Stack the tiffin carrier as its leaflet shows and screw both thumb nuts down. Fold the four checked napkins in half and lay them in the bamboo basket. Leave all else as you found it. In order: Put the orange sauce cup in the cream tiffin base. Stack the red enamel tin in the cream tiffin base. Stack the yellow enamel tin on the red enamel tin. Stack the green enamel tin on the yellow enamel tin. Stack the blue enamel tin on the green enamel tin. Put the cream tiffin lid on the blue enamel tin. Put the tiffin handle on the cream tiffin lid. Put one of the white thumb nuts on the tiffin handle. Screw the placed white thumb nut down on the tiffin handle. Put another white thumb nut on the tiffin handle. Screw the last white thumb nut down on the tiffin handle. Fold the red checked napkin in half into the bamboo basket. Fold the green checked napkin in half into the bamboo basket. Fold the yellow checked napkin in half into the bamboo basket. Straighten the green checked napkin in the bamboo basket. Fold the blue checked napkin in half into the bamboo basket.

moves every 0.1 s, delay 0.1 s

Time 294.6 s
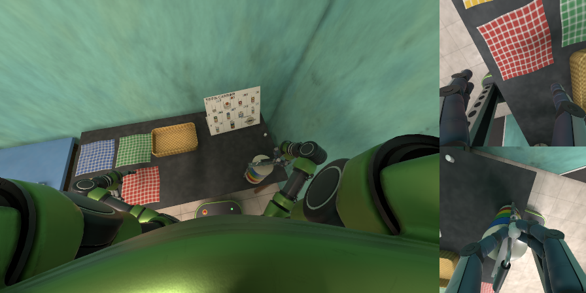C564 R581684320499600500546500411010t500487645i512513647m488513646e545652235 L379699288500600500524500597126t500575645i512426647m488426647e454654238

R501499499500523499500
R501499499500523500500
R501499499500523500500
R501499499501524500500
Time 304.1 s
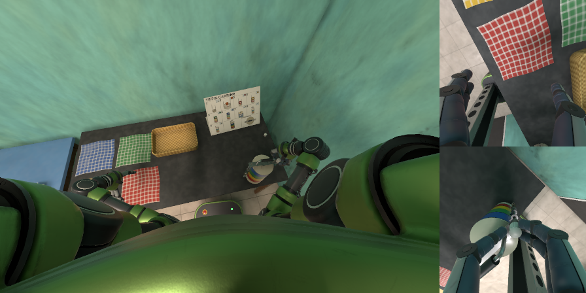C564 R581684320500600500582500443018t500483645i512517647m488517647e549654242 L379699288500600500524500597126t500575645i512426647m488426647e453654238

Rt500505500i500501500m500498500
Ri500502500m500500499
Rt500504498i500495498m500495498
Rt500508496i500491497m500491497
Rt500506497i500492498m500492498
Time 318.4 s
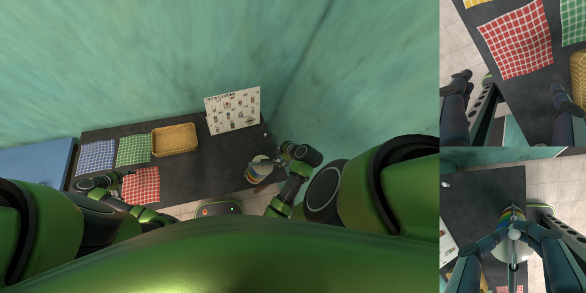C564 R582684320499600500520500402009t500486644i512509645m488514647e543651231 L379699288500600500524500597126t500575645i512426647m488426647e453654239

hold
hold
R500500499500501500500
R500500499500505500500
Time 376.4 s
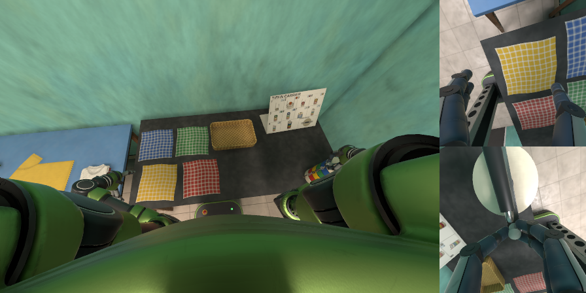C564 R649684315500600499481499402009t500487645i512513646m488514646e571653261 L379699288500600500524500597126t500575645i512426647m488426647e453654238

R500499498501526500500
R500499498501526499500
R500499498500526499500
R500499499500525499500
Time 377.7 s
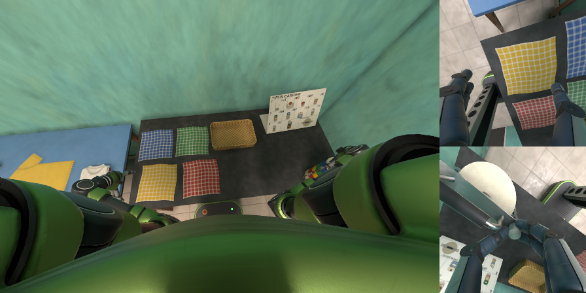C564 R649684315500600500430500428013t500486645i512514647m488515646e566654259 L379699288500600500524500597126t500575645i512426647m488426647e453654238

hold
hold
hold
Rt500507497i500494498m500495498
Rt500502500i500498500m500499500
Rt500499500i500501500m500501500
Rt500498500i500502500m500502500
Rt500497500i500503500m500503500
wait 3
Rt500498500i500501500
hold
R500499499500498500500t500498500
R499499499500490500500i500501500
R499499499500479500500
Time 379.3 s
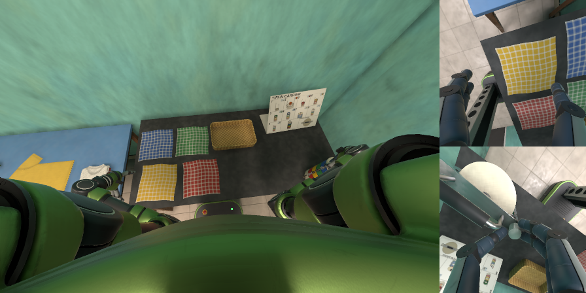C564 R649684315500600500431500427019t500482645i512517647m488518646e567654259 L379699288500600500524500597126t500575645i512426647m488426647e453654238

R499499499500467500500
R499499499501459500500
R499499500501454500500
R499499500501454500500
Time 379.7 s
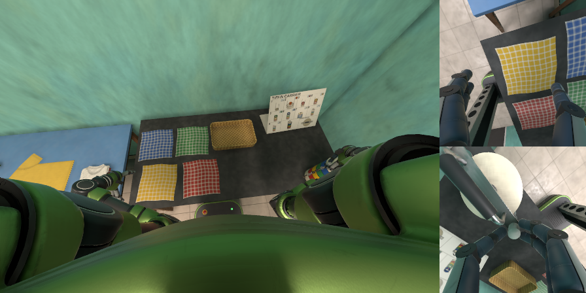C564 R648684315500600499462499408020t500481645i512518647m488518646e570653260 L379699288500600500524500597126t500575645i512426647m488426647e453654238

R499498500501459500500
R500498499501468500500
R500498499501480500500
hold
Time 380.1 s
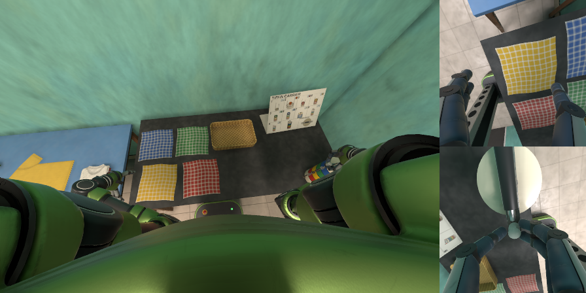C564 R648684315500600500505500400020t500481645i512518647m488518646e574652262 L378699288500600500524500597126t500575645i512426647m488426647e453654238

hold
hold
hold
Rt500504500i500494499m500496500
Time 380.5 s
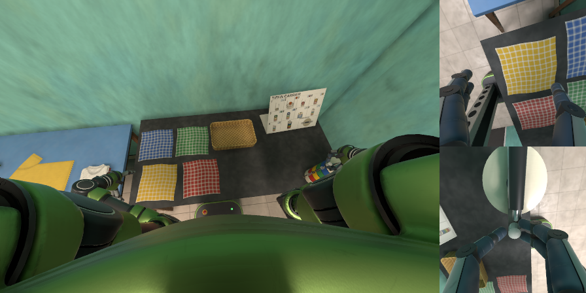C564 R648684315500600500510500401020t500481645i512518647m488518646e575652262 L379699288500600500524500597126t500575645i512426647m488426647e453654238

hold
Rt500504500i500494500m500496500
Rt500505500i500500501m500501500
Rt500502499i500498499m500498499
Rt500507497i500494497m500494498
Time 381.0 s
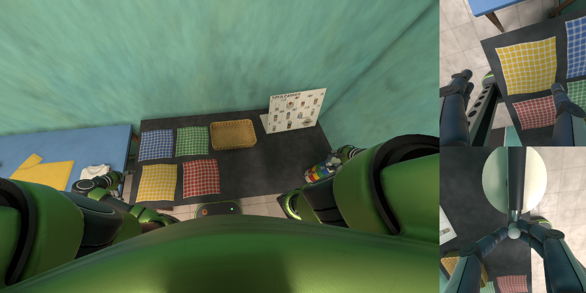C564 R648684315500600500510500400013t500485646i512514647m488516647e575652262 L379699288500600500524500597126t500575645i512426647m488426647e453654238

Rt500511495i500490496m500489497
Rt500511495i500490496m500490496
Rt500511495i500490496
Rm500491497
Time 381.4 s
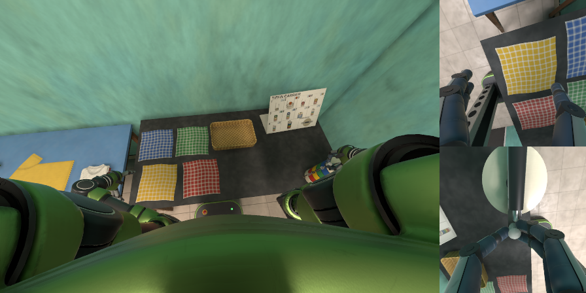C564 R648684315500600500510500400009t500487644i512513646m488513646e575652262 L379699288500600500524500597126t500575645i512426647m488426647e453654238

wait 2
R499499499500501500500
R500499499500505500500
R500500499500510500500
R500500499500516500500
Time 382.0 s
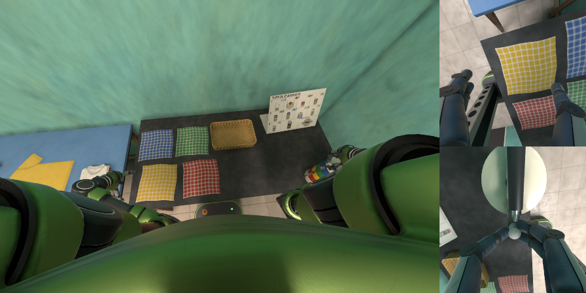C564 R648684315500600500505500400009t500487644i512513646m488513646e574652262 L379699288500600500524500597126t500575645i512426647m488426647e453654238

R500499499500521500500
R500499499500523500500
R500500499500525500500
R500499499500525500500
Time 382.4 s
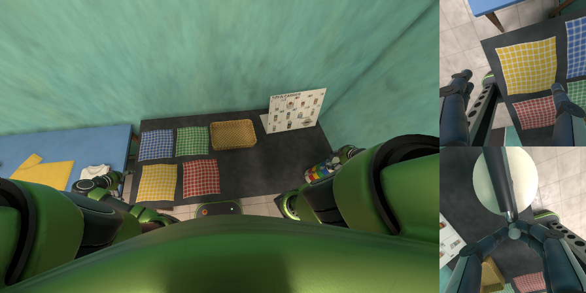C564 R648684315500600499481499402009t500487644i512512646m488513646e571653261 L379699288500600500524500597126t500575645i512426647m488426647e453654238

R500499499501526500500
R500499499501526499500
R500499499500525499500
R500499499500525499500
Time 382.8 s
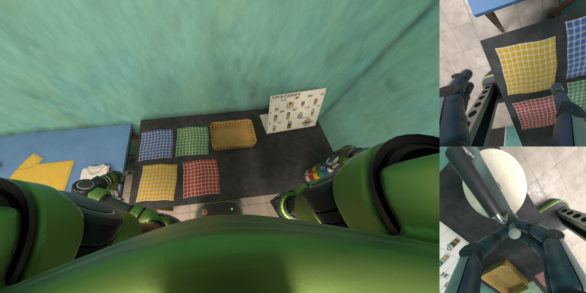C564 R649684315500600500453500412009t500487644i512512646m488513646e568654260 L379699288500600500524500597126t500575645i512426647m488426647e453654238

R501499499500524500500
R500499498500521500500
R500499499500516500500
hold
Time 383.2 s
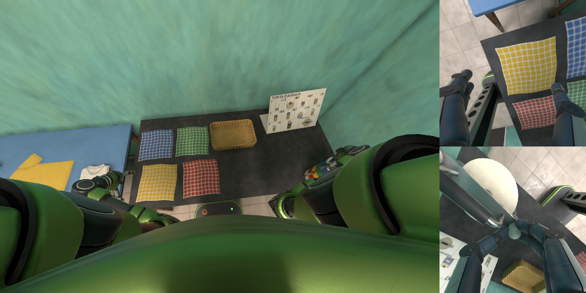C564 R649684315499600500433499426009t500487644i512512646m488513646e567654259 L379699288500600500524500597126t500575645i512426647m488426647e453654238

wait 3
Rt500509497i500491497m500492497
Rt500504499i500496499m500496499
Rt500499500i500501500m500501500
R500500499t500498500i500502500m500502500
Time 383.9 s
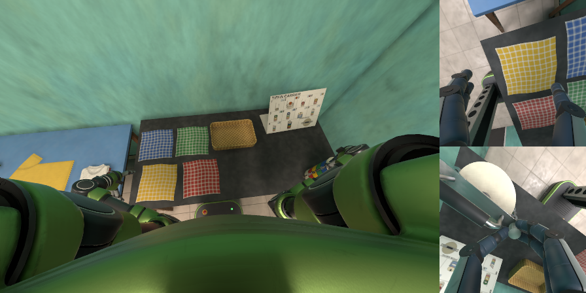C564 R649684315500600499430499428011t500486645i512513646m488514647e567654259 L379699288500600500524500597126t500575645i512426647m488426647e453654238

Rt500497500i500503500m500503500
hold
Rt500499500
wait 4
R500499499501494500500
R499499499501485500500
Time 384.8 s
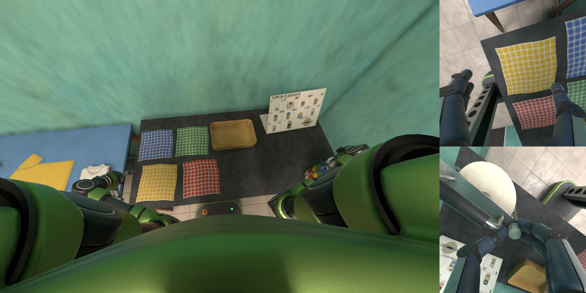C564 R649684315500600500431499428016t500483645i512516646m488517647e567654259 L379699288500600500524500597126t500575645i512426647m488426647e453654238

R499499499500473500500i500501500
R499499499500463500500t500499500
R499499499500456500500t500498500i500501500m500501500
R499499500501453500500i500501500
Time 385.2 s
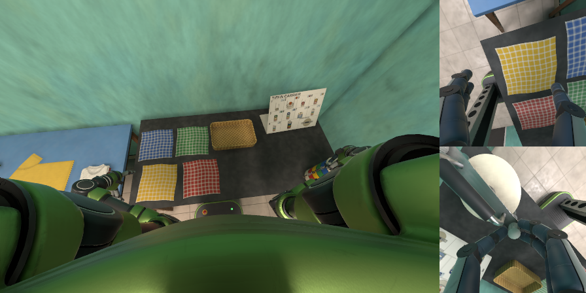C564 R648684315500600499456499410017t500483645i512517646m488517647e569653260 L379699288500600500524500597126t500575645i512426647m488426647e453654238

R500498500501456500500
R500499499501463500500
R500498499501474500500
R499499499
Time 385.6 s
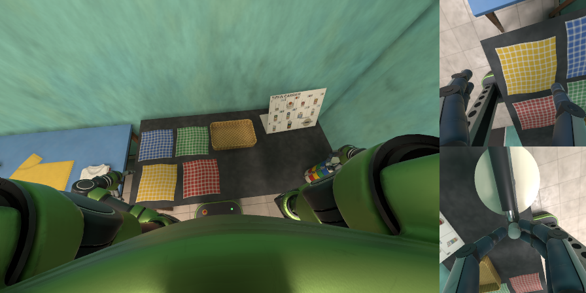C564 R648684315500600500502500400019t500481645i512518646m488518647e574652262 L379699288500600500524500597126t500575645i512426647m488426647e453654238

hold
Rt500499501
hold
hold
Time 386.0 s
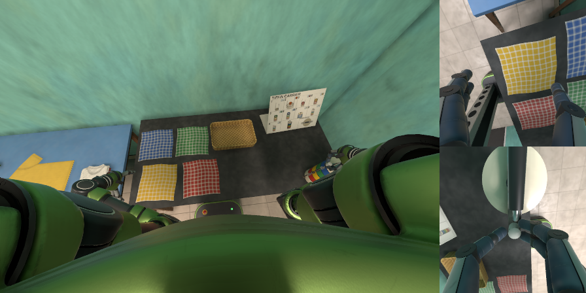C564 R648684315500600500510500400020t500480646i512518646m488518647e575652262 L379699288500600500524500597126t500575645i512426647m488426647e453654238

Rt500505500i500495500m500495500
Rt500506500
Rt500506500i500495500m500495500
Rt500506500i500495500m500500499
Rt500504498i500497499m500496499
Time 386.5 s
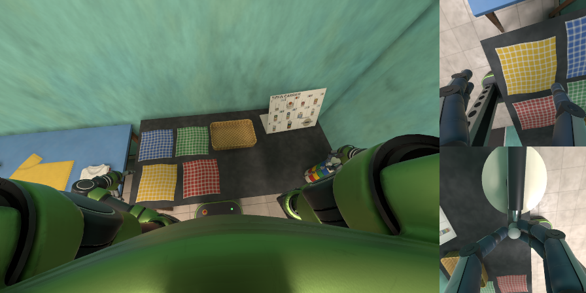C564 R648684315500600500510500400013t500485646i512514647m488515647e575652262 L379699288500600500524500597126t500575645i512426647m488426647e453654238

Rt500508496i500494497m500492497
Rt500509495i500493497m500491497
Rt500509496i500492497
hold
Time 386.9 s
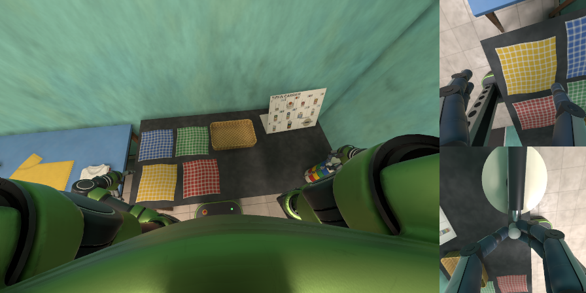C564 R648684315500600500510500400010t500487645i512513646m488514646e575652262 L379699288500600500524500597126t500575645i512426647m488426647e453654238

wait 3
R500499499500501500500
R500499499500504500500
R500499499500509500500
R500499499500516500500
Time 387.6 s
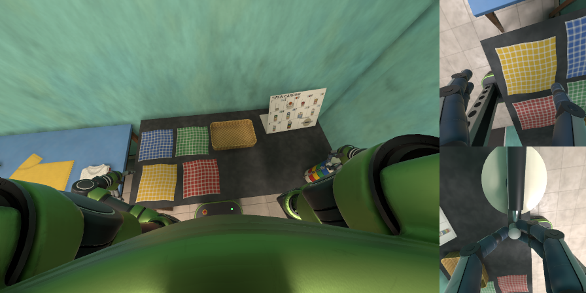C564 R648684315500600500507500400010t500487645i512513646m488514646e575652262 L379699288500600500524500597126t500575645i512426647m488426647e453654238

R500499499500521500500
R500499499500524500500
R500500499500525500500
R500499499500525499500
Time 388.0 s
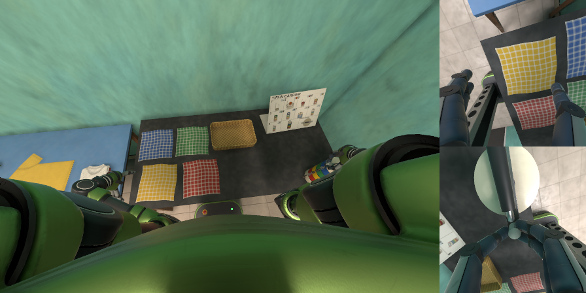C564 R648684315499600499484499401010t500487645i512513646m488514646e572653261 L379699288500600500524500597126t500575645i512426647m488426647e453654238

R500499499501526499500
R500499499501526499500
R500499499501526500500
R501499499500525500500
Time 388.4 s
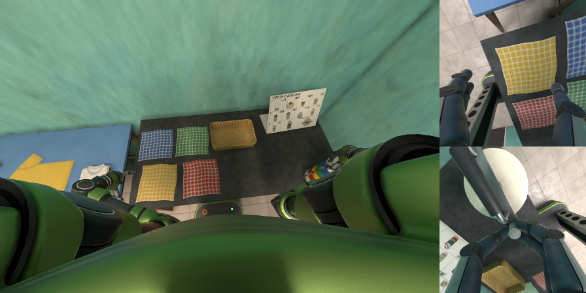C564 R649684315500600500456500410009t500487645i512513646m488513646e568654260 L379699288500600500524500597126t500575645i512426647m488426647e453654238

R501499498500524500500
R500499498500520499500
R500499499500516499500
hold
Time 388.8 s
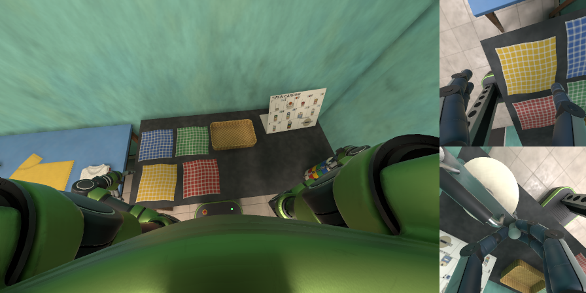C564 R649684315500600500435500424009t500487645i512513646m488513646e566654259 L379699288500600500524500597126t500575645i512426647m488426647e453654238

hold
hold
hold
Rt500507497m500494498
